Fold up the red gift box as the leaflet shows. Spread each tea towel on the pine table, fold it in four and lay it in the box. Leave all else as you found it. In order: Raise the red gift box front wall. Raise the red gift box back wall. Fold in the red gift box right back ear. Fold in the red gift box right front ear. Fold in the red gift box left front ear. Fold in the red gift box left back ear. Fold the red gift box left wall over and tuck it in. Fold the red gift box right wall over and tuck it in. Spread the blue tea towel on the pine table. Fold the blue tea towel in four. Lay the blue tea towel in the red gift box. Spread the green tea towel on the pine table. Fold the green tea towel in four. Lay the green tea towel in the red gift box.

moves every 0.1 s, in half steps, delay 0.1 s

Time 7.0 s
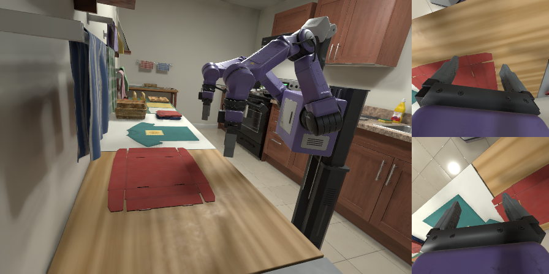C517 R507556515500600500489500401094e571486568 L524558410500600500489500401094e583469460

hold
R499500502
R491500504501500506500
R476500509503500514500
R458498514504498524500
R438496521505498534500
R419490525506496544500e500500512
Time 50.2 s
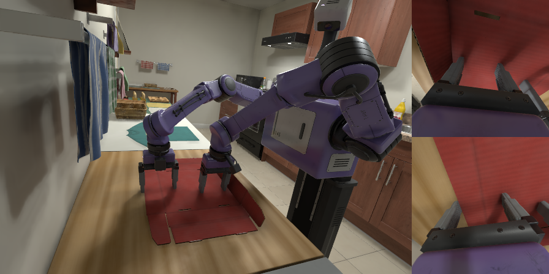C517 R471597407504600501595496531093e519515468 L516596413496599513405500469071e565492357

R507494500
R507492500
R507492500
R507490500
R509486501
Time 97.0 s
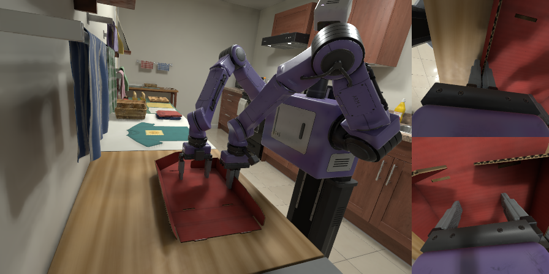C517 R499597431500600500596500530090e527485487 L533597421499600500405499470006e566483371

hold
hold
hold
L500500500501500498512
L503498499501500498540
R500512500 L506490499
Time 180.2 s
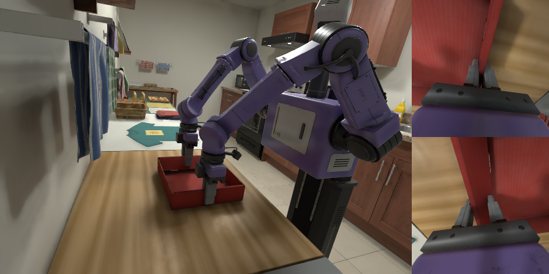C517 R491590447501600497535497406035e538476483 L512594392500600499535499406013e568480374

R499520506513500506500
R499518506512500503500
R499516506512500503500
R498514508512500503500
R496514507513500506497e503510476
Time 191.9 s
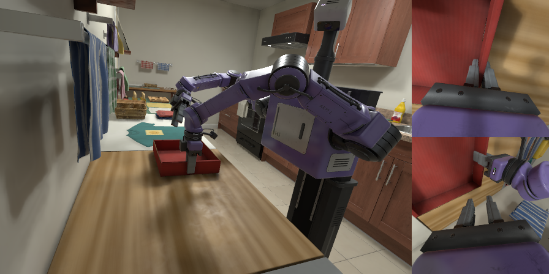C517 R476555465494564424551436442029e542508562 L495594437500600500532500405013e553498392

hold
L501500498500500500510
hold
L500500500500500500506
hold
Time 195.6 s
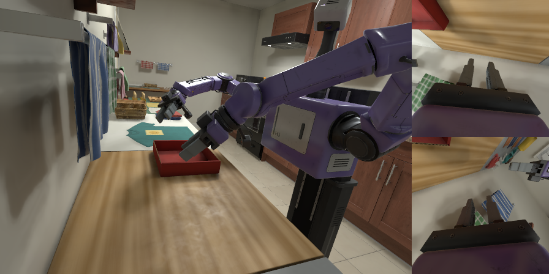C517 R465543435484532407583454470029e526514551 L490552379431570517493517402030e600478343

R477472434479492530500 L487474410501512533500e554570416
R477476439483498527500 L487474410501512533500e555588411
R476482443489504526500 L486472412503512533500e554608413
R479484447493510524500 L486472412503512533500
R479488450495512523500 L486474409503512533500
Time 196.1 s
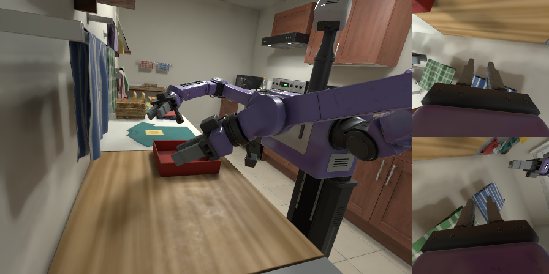C517 R461538423480520404591468474029e519519544 L488546361418552525480515403030e611497325

R478486451495514523500 L484474408502512534500
R477488450496514521500 L482474407502512534500
R477488450495514520500 L482474407502512534500
R477488450495512520500 L482474407502512534500
R478488451495514523500 L480472407502512534500
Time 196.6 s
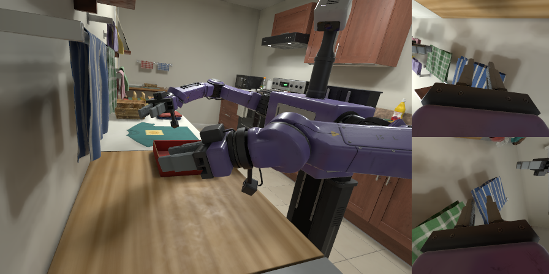C517 R456536412469513406592481467029e515522537 L484541343411532534468512406030e616520316

R477488453495514523500 L476472410502512534500
R478488451495514523500 L471470414501512536500
R478488451495514520500 L466470418501512536500
R478488451495512520500 L456470423501512536500
R479488454495512520500 L450472432502510534500
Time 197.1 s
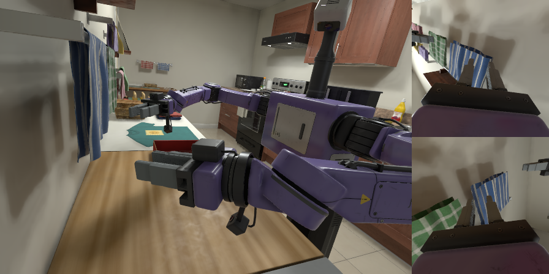C517 R451533402459504409591494459029e510526528 L478536325410510542458504409030e610529316

R485492467498508515500 L463480454503508525500
R492494483 L480488476
hold
R502496501499502502500 L500496500
hold
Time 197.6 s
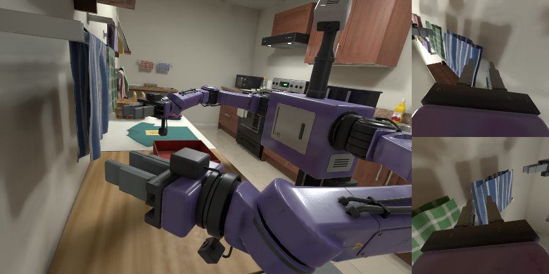C517 R450532398455500411589500455029e509528523 L473533319411499545455500411030e603532317

hold
hold
hold
R497500493500498500500 L492498509500508500503
R493500484500496500500 L483498516500516500505
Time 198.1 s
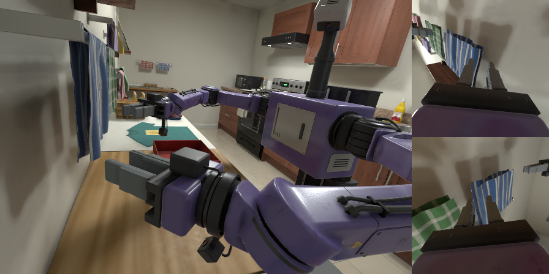C517 R449532398455500411589500455029e509529523 L473533319411499546454500411032e603532317

R489502479 L475500522500522500500
R489502477500496500500 L472502523498524499503
R489500477500496500500 L474500524500526500500
R489498477500496500500 L474498524500526500503
R489500477500496500500 L474498524500526500500
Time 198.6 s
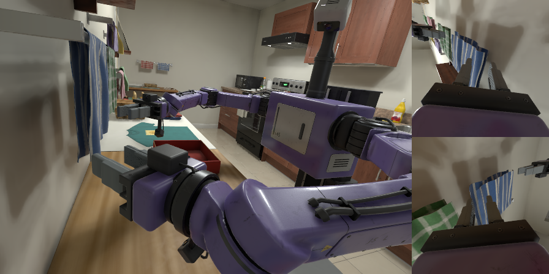C517 R447532393458500409591500458029e508530518 L468533324420500560440500420041e590532321

R489502477500496500500 L472500523500524500500
R488502474500496500500 L473500525500518500500
R487498471 L474500526
R487498468 L474500526
R488500467 L475500525
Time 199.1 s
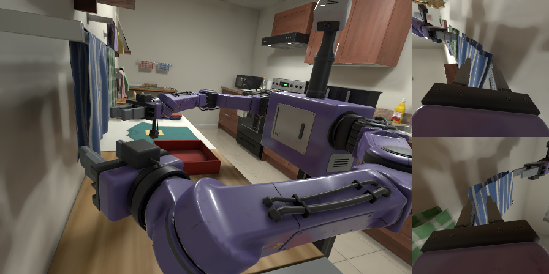C517 R444532387460500408592500460029e507532511 L462533329428500569431500428041e578532327

R486500466 L475500525
R485500467 L473500525
R485498467 L473500525
R488498469 L475500525
R492500479 L484500518
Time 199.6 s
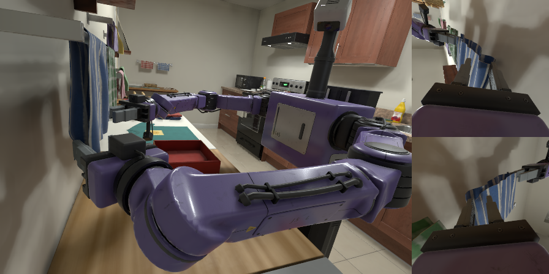C517 R441532380460500408592500460029e507533503 L457533334428500569431500428041e573532330

hold
L496498502
L499498502
hold
hold
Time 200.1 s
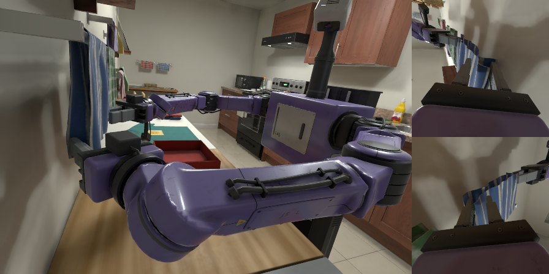C517 R441533379460500408592500460029e507533501 L456533335428500569431500428041e572532331

hold
hold
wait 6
R500498500500500500496 L503500502500500500497
R501498498500500500491 L505500503500500500490
L509500505
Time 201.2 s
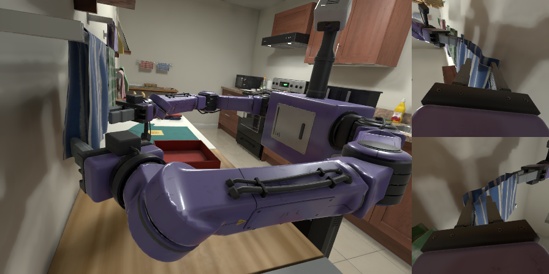C517 R441532379460500408592500460020e507533501 L456533335428500569431500428031e573532330

R503500499500500500495 L509500505500500500492
R503500499 L510500504
R503500499500500500495 L510498506500500500490
L511498505500500500492
L510498506500500500495
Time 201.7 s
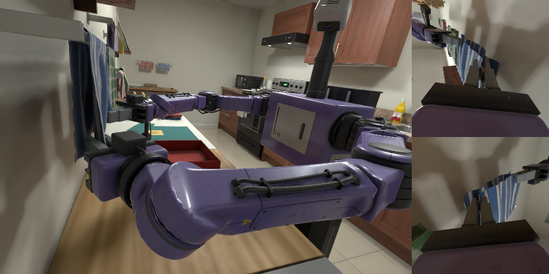C517 R441532379460500408592500460010e507533501 L458533336428500569431500428013e576532328

R503500499 L509500505
R503500499500500500490 L509500505500500500495
R503500499 L509500505
L509498505
hold
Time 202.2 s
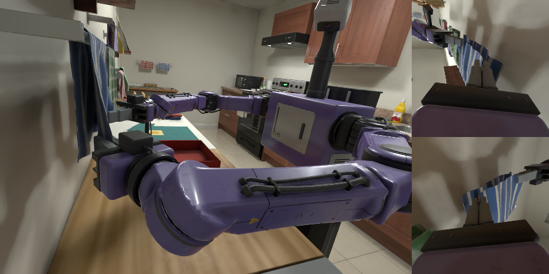C517 R442532379460500408592500460006e507533501 L459533337428500569431500428006e579532326

hold
L502500501
hold
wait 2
R510498504500498496500 L506496501499500497500
R519494507502494492500 L512494503501498494500
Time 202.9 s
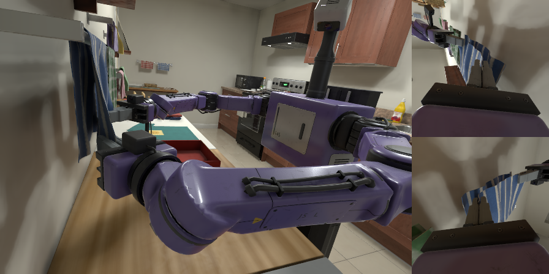C517 R442533378460500408592500460006e507533501 L460533337428500569431501428006e580531326

R529490513503490488500 L523490505503496488500
R539488517503486483500 L532486508505496484500
R550484522504482479500 L540480511506496478500
R556480523506480475500 L547476512506494475500
R560478525507478474500 L550472514507494474500
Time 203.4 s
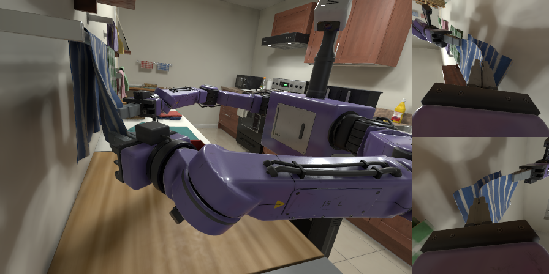C517 R450530382469507405594489469002e507525508 L466530339426506567434511426006e589527321

R561474526507478474500 L554470515507494474500
R561470526505478473500 L554468515507494474500
R560468525505480473500 L555466517506496475500
R560462525502482473500 L557462519506496475500
R558458524501484475500 L558458520506496475500
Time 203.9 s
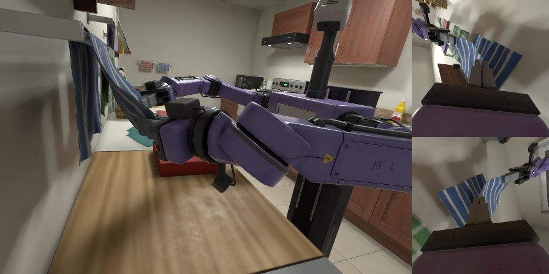C517 R462524387485514402594472482002e510515515 L477523342425517564441526424006e602521318

R559456522501484475500 L560454521506496475500
R559452522501484475500 L559452522507498476500
R559452522501484475500 L560452521506498478500
R559450522501484475500 L560452521506498478500
R559450522500484477500 L562452522505498477500e539496498
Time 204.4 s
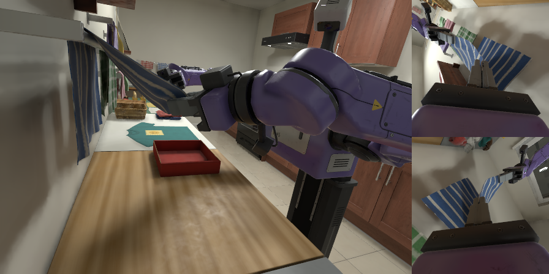C517 R474514392498516401589456491002e513507521 L490514346427526563448539424006e612517317

R559450522501486479500 L561452523504498479500
R559452522500488481500 L560452521504498482500
R559452522501490484500 L559450522505500484500
R560450521501492484500 L560450521504500486500
R560450521499492486500 L559452522504500486500
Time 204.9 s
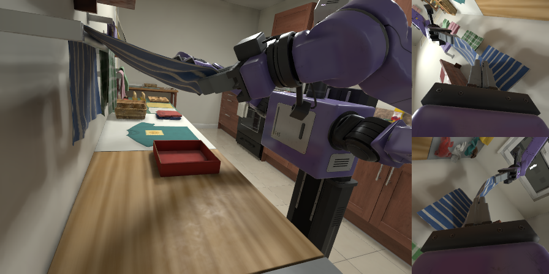C517 R486504396508516402583444498002e517501526 L502504351430533563454547425006e619516317

R560452521498492485500 L560452521504500486500
R560454521498492485500 L559454522506502487500
R562456522499492486500 L562456522506502487500
R565458521499494486500 L564460523506502487500
R566462522500494488500 L566464522504500490500
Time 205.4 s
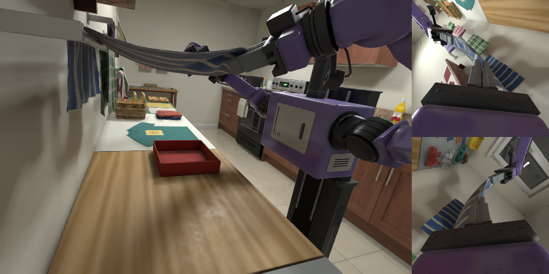C517 R499495401515514402577436502002e521497532 L514494355433537564459554426006e624516317

R569466521499496490500 L568466523502500492500
R568468523500496493500 L568468523501500494500
R569472521499496494500 L568470523501500494500
R565476521499496494500 L565476521501500494500
R558480520 L558480520
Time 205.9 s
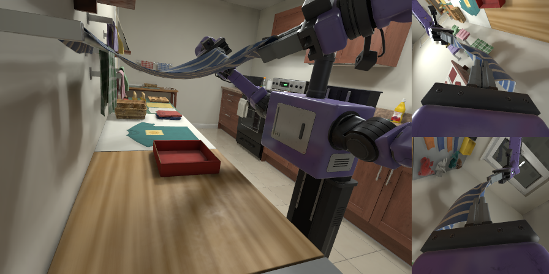C517 R513488405518513402573432504002e527494538 L528488360434539565462557427006e629519318

R546484517500498496500 L545486514500502496500
R535490512 L533490511
R520494505 L519494507
hold
L503500502
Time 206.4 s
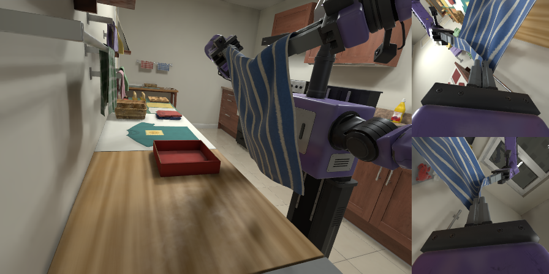C517 R520486407519513403572431505002e530493541 L535486362436540565462558427006e631521318

hold
hold
hold
hold
hold
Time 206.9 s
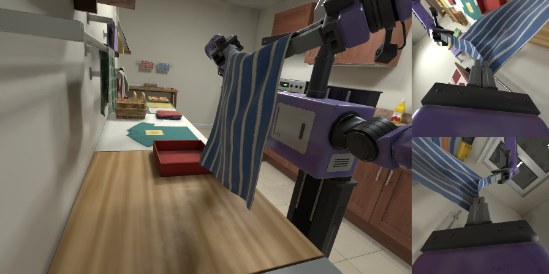C517 R520486407519513403572431505002e530493541 L535486362436540565462558427006e632521318

hold
hold
hold
hold
hold
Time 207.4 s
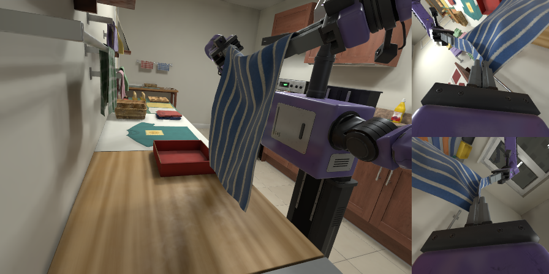C517 R520486407519513403572431505002e530493541 L535486362436540565462558427006e632521318

hold
hold
hold
hold
hold
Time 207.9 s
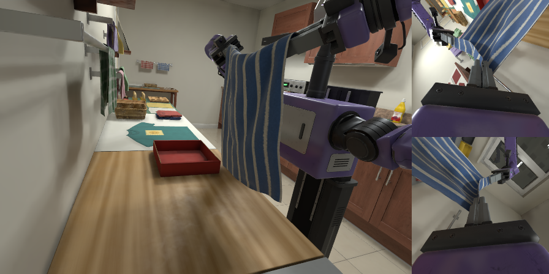C517 R520486407519513403572431505002e530493541 L535486362436540565462558427006e632521318

hold
hold
hold
hold
hold
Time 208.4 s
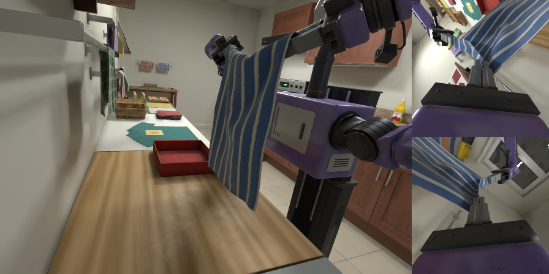C517 R520486407519513403572431505002e530493541 L535486362436540565462558427006e631521318

hold
hold
hold
hold
hold
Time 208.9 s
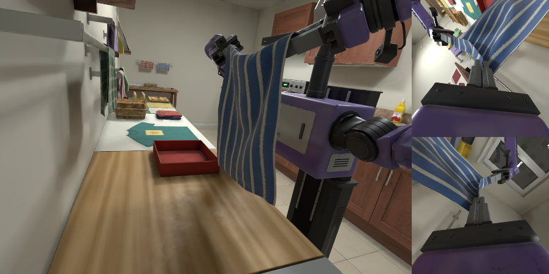C517 R520486407519513403572431505002e530493541 L535486362436540565462558427006e631521318

hold
hold
hold
hold
hold
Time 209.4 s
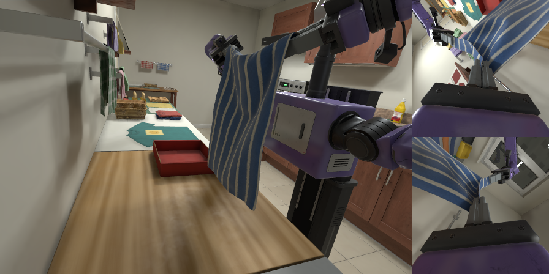C517 R520486407519513403572431505002e530493541 L535486362436540565462558427006e631521318

hold
hold
hold
hold
hold
